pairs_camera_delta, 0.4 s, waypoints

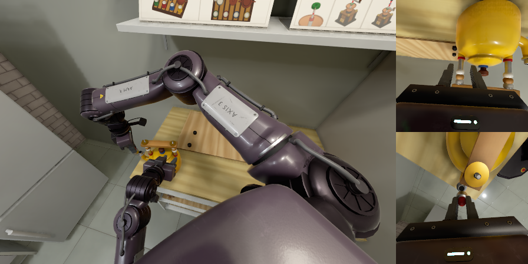R -298 76 609, 0 66 75, 41 68 -61, 16. L -123 119 582, 19 -21 96, -97 -17 15, 37. Base. Head -35 48. Camera 648, 0 -67 -74

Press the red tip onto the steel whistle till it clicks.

R: position x=+17 y=-2 z=+8 rotation rx=-0.4 ry=-0.1 rz=+0.4 grip=-16 | L: position x=+1 y=+0 z=+1 rotation rx=-0.1 ry=-0.1 rz=+0.0 | base forward=+0 left=+0 turn_left=+0.0 | head pan=+0.1 tilt=+0.0
